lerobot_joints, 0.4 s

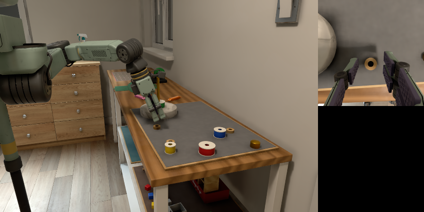R joints -84 97 79 137 93 79 -51, 622 71 72, 35 -3 -94, -8 -100 0, 44. Torso joints 583. Base. Camera 382 -722 369, 29 91 -31, 95 -31 -2
{"j1.pos": -84.0, "j2.pos": 96.9, "j3.pos": 79.3, "j4.pos": 137.4, "j5.pos": 93.3, "j6.pos": 78.6, "j7.pos": -50.9, "grip.pos": 37, "t1.pos": 582.8, "forward.pos": 0.0, "left.pos": 0.0, "turn_left.pos": 0.0}

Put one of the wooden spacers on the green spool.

{"j1.pos": -84.0, "j2.pos": 95.7, "j3.pos": 82.5, "j4.pos": 138.1, "j5.pos": 96.5, "j6.pos": 77.4, "j7.pos": -51.5, "grip.pos": 37, "t1.pos": 582.8, "forward.pos": 0.0, "left.pos": 0.0, "turn_left.pos": 0.0}
